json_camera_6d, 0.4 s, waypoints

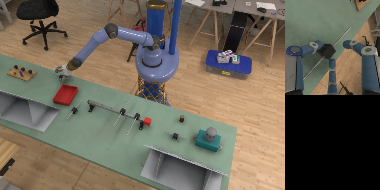R -616 -150 1760, -66 30 69, 0 -92 40, 54, tips 0 -35 147, 30 18 147, -31 17 147. Base. Camera 1249, 1 -67 -74
{"arm": {"position": [-0.616, -0.150, 1.760], "rotation": [-0.748, -0.265, -0.608, 0.003, -0.918, 0.397], "gripper": 0.054, "thumb": [0.000, -0.035, 0.147], "index": [0.030, 0.018, 0.147], "middle": [-0.031, 0.017, 0.147]}, "base": [0.000, 0.000, 0.000]}

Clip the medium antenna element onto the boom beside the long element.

{"arm": {"position": [-0.616, -0.151, 1.759], "rotation": [-0.748, -0.266, -0.609, 0.003, -0.918, 0.397], "gripper": 0.036, "thumb": [0.000, -0.019, 0.147], "index": [0.029, 0.017, 0.147], "middle": [-0.021, 0.012, 0.149]}, "base": [0.000, 0.000, 0.000]}
